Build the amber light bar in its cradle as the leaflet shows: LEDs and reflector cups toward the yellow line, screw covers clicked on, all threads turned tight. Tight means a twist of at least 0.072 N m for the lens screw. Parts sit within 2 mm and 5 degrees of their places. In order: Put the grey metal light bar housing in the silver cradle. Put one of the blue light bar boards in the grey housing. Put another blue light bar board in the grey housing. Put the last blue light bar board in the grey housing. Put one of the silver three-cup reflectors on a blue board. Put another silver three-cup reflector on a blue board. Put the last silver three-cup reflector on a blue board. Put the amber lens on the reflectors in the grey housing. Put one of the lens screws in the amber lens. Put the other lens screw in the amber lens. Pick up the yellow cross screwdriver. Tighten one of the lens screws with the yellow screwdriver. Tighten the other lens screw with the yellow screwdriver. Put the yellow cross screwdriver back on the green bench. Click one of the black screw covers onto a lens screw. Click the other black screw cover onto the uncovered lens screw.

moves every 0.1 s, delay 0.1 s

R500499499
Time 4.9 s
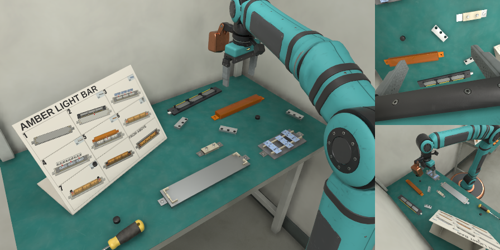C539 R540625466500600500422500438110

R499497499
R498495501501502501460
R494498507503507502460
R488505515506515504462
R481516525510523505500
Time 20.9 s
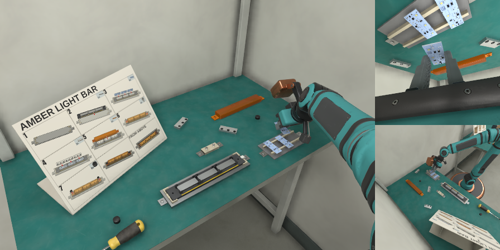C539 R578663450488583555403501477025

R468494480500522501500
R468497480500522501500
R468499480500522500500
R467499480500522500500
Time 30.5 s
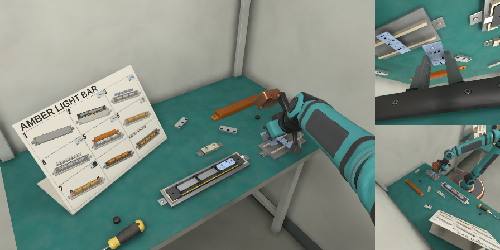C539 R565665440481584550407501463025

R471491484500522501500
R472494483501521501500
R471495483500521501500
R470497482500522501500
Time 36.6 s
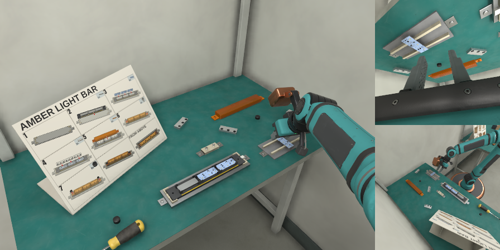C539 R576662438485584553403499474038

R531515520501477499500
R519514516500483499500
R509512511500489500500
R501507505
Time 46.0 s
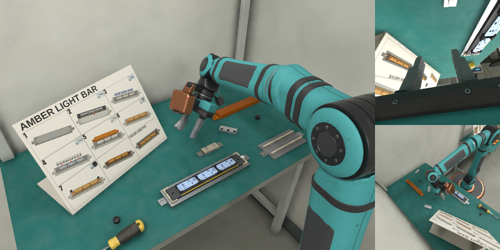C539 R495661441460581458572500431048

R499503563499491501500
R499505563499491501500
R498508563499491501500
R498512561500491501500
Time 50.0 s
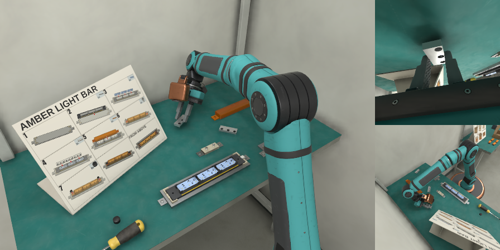C539 R489676478470579447587500450025

R502460463500506500500
R503465450500508500500
R503473442500509500500
R504482438500509500500
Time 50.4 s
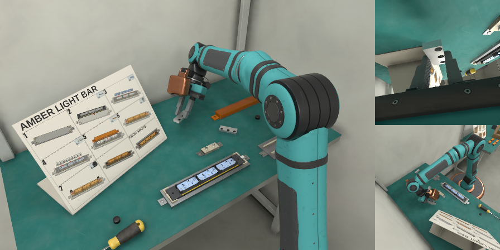C539 R490664465466580450583500444025

R504489437500509500500
R504494436500510500500
R504496436500510500500
R505499435500510500500
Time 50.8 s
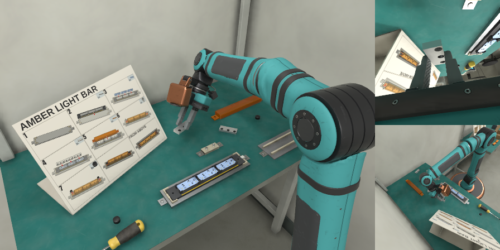C539 R492660444460580454576500435025

R505501436500509501500
R505504436500509500500
R504505436499509500500
R504509437499510500500
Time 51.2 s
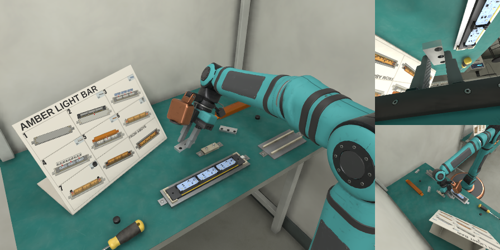C539 R494661422455579459568500426025

R505512440500510500500
R504516447500509501500
R504518457500507500500
R503518472500505500500
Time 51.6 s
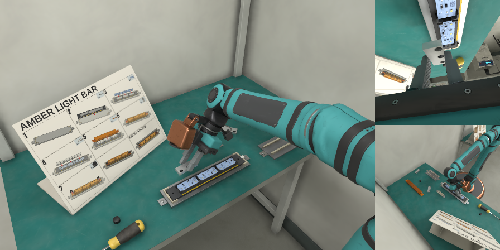C539 R496666402451579464559500419025

R502514484500503500500
R501508494
hold
hold
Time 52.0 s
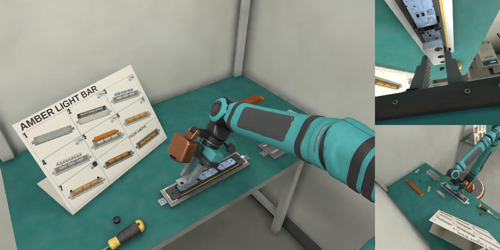C539 R496671397449579466556500417025

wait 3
R501500499
hold
hold
R501499500
hold
hold
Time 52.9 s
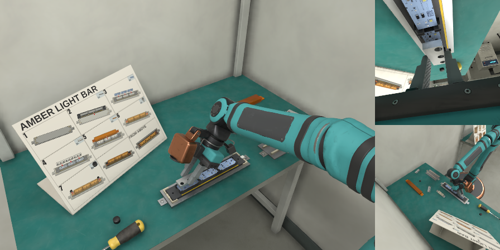C539 R496671397449579466556500417025

hold
R500500499
R500502499
R500505499
R500507499
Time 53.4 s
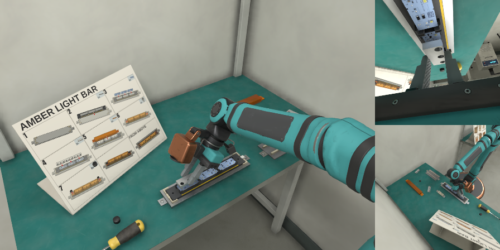C539 R496672397449579466556500417025

R500508499
R500507499
R500505499
R500503500
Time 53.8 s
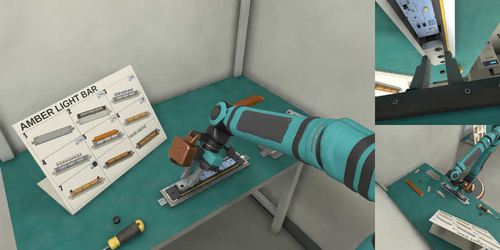C539 R496674397449579466556500417025

hold
hold
R501500499
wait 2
R500500499500500500513
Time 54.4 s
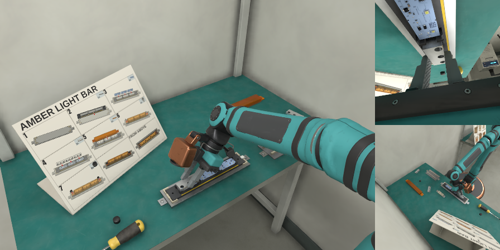C539 R496675397449579466556500417025

hold
hold
hold
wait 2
R501494500
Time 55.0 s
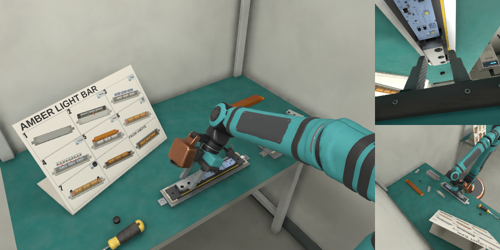C539 R496675397449579466556500417038

R502488501500501500500
R505477506500503500500
R511470513500506500510
R521468528500511499500
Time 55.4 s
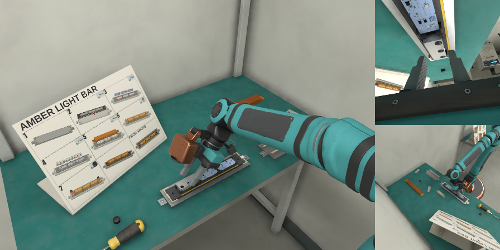C539 R497671398449579467554500416038

R530472541501516499500
R537480550500520499500
R539487554501521499500
R541493556501521499500
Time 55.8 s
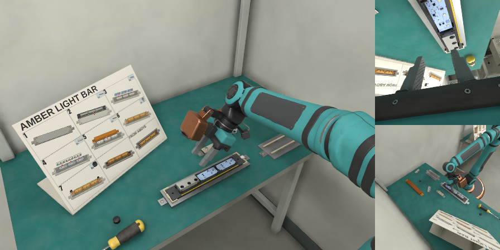C539 R507662412444580477538500407048

R541496557501521499500
R542499558500521499500
R542501558500521498500
R541504558501521498500
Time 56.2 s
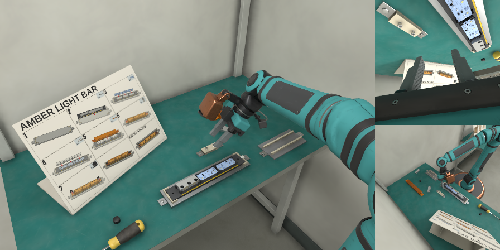C539 R520660432441580491514499401048

R541507558501521498500
R539510558501521499500
R537513557501521499500
R530517551501519499500
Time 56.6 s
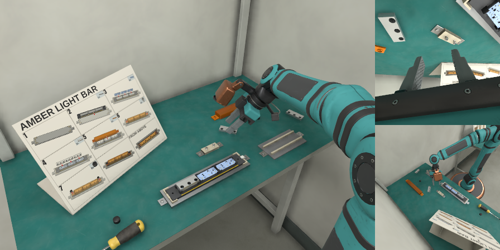C539 R534663452441581506489499401048

R521519543501517498500
R510518529500512499500
R501514517501508499500
R498508506
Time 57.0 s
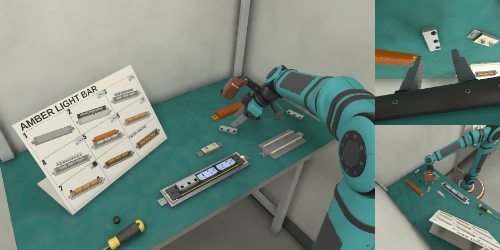C539 R540669467444582516471499404048

R498503501
hold
hold
hold
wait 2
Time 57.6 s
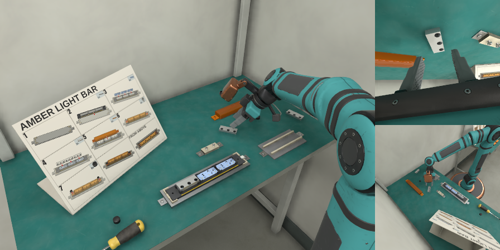C539 R540671468445582518469500405048

hold
R499499499
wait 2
R497500500
R493503501500501500500
R488510503
R486517504
R489521503
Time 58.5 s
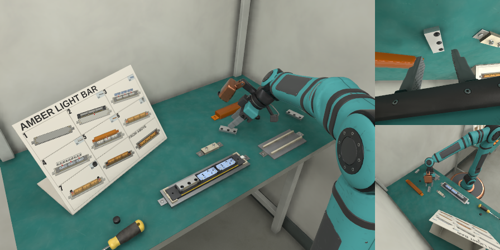C539 R538672468445582518469500405048

R493520501
R498515499500500500500
R499509499
R500504499
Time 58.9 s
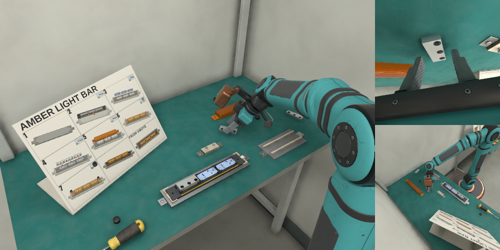C539 R535680469445582518469500405048

hold
hold
R500499499500500500460
R500499499500500500460
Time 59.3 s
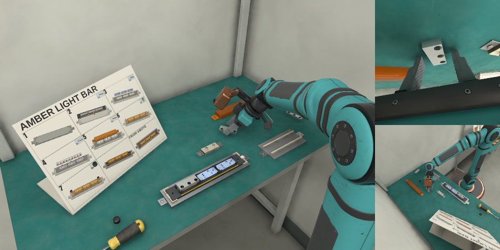C539 R535681469445582518469500405048

R500499499500500500462
hold
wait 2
R500493499
R500487498
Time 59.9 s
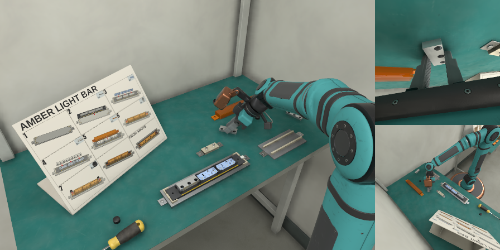C539 R535681469445582518469500405025

R499474496500499500500
R496464491500496500500
R491457478500490500500
R485456463500484500500
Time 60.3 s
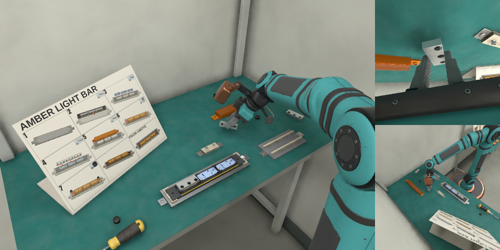C539 R534673468445582517471500404025

R480464449500479500500
R477473440500476500500
R475486435500474500500
R474493433499473500500
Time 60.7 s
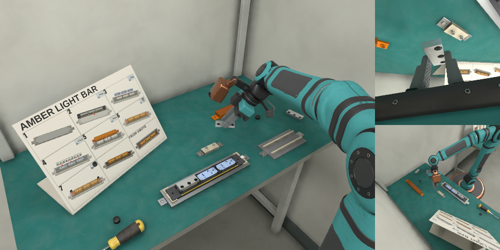C539 R528661451443582504494501400025

R473499432499473500500
R474503432499473500500
R475508433499473500500
R476513435499474501500
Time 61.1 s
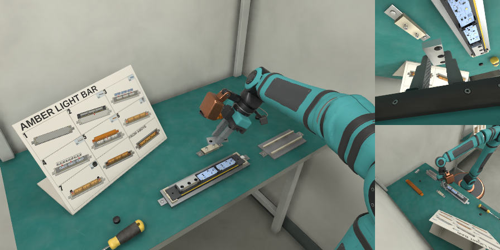C539 R520661431444582488522501402025

R479519444499476501500
R484521455499480501500
R490521471499485500500
R495517483499491500500
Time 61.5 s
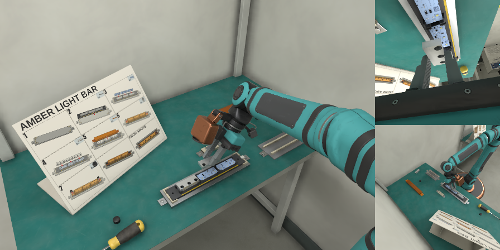C539 R513667410450582471551501414025

R498510493
R500504497
hold
hold
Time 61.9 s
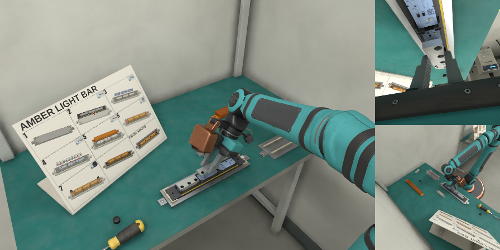C539 R512671407452582468555500417025

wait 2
R500501499
R500502499
R500505499
R500506500
R500508500
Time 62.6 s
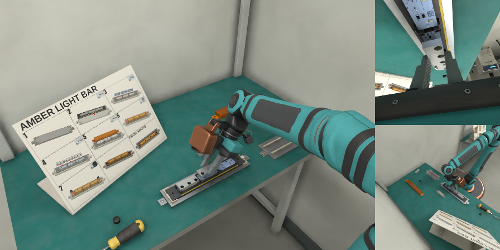C539 R512672407452582468555500417025

R500507500
R501505499
R501503499
hold
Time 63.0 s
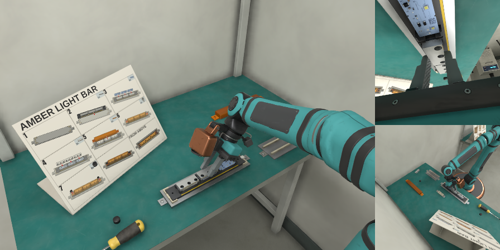C539 R512675407452582468555500417025

R500500499
hold
hold
R500500499500500500513
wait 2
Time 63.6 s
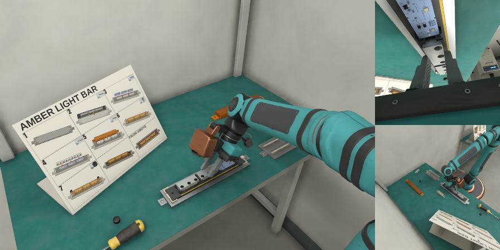C539 R512675407452582468555500417035

hold
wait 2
R501494499
R502487500
R508478506500504500500
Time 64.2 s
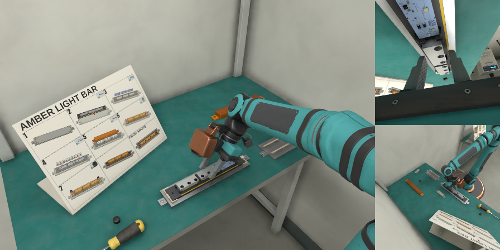C539 R512675407452582468555500417038

R517471513500509500510
R531471524500517500500
R543475532500523500500
R552482539500527500500
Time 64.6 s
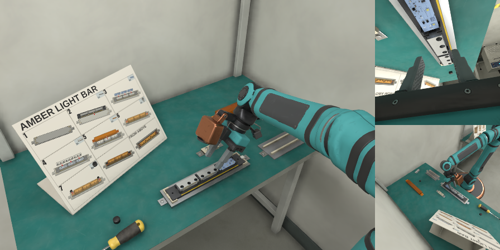C539 R518666413448582474545500411048

R556487542500528500500
R558491544501528500500
R558494544501528500500
R558496544501528500500
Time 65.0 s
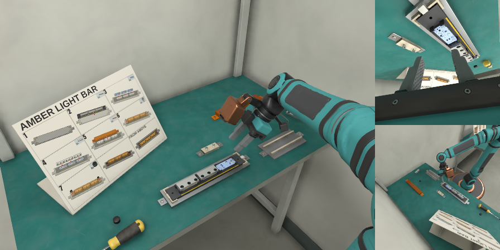C539 R537661428442581492513500401048

R558498544500527500500
R559499545500527500500
R559500545501527500500
R559501545501528500500
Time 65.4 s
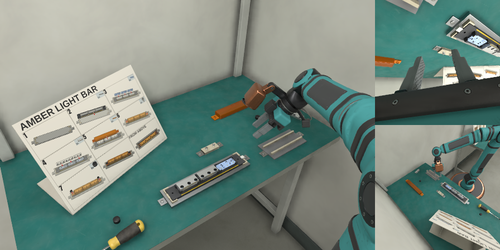C539 R554660441441581508485499401048

R559502545501528499500
R559503545501528499500
R559504545501527499500
R559505546501528500500
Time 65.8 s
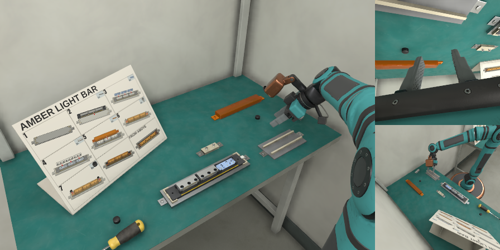C539 R577661459448580529451499413048

R559507546501528500500
R558509547501529500500
R555511545501528499500
R547514542501526499500
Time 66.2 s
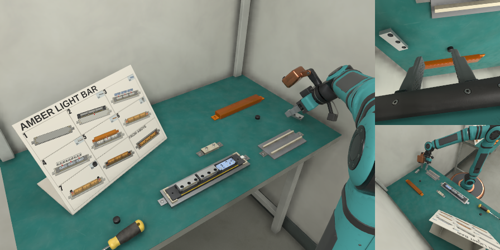C539 R596664476460580544425499434048

R538516537501523499500
R524515527501517499500
R512512518501511499500
R503507508501506499500
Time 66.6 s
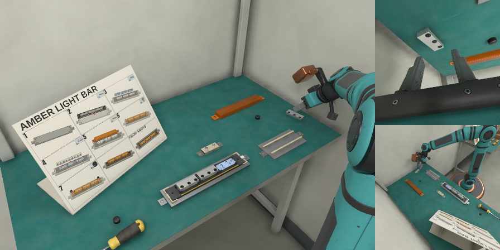C539 R609670488472580553411499454048

R500503503
hold
hold
R499501502
R497504506
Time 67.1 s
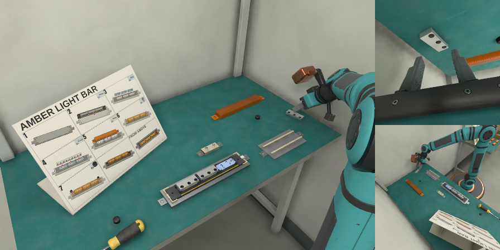C539 R609671490475580554409500458048

R495511510
R494516512
R495520510501499500500
R497519506
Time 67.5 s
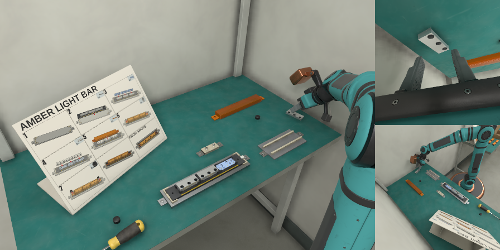C539 R608674493475580554409500458048

R499515501
R500509499500500500500
R500504499
R500501499
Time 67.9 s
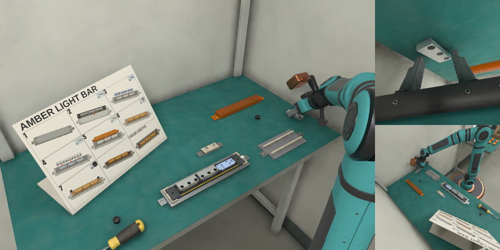C539 R607680495474580555410500457048

hold
R500498498500500500460
R500498499500500500460
R500498499500500500465
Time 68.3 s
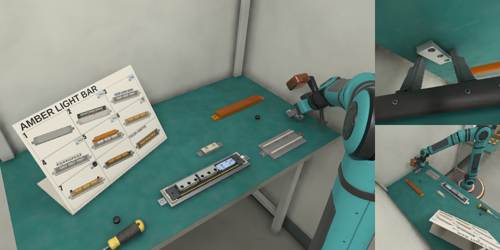C539 R607681495474580554410500457035

R500499499
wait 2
R500494499
R499487498
R495474495500497500500
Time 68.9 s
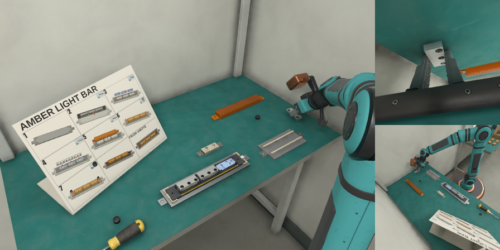C539 R607680495474580554410500457025

R489464490500493500500
R477459479500486500500
R466460468500479500500
R455467458500472500500
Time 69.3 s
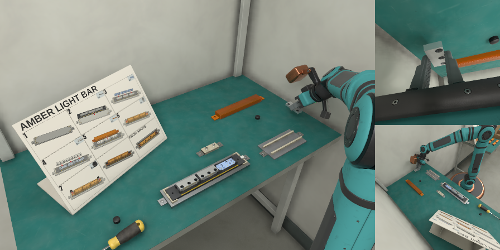C539 R602669491469580551414500448025

R449475453500469501500
R445484450500468501500
R444489448499468501500
R444493447499467501500
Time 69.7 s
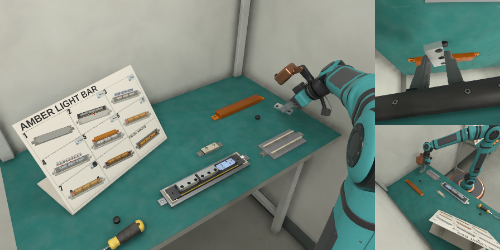C539 R585661475454580538438501422025

R445495447499467501500
R445498448499468501500
R445499448499468501500
R445502448499469500500
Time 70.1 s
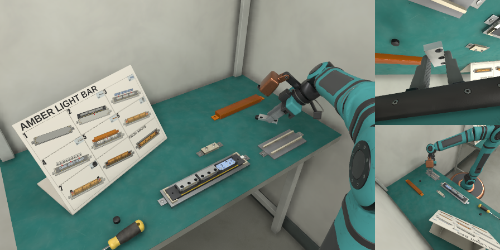C539 R567660457443580518471501404025

R445503448499468500500
R446505448499468500500
R447506448499468501500
R448509449499469501500
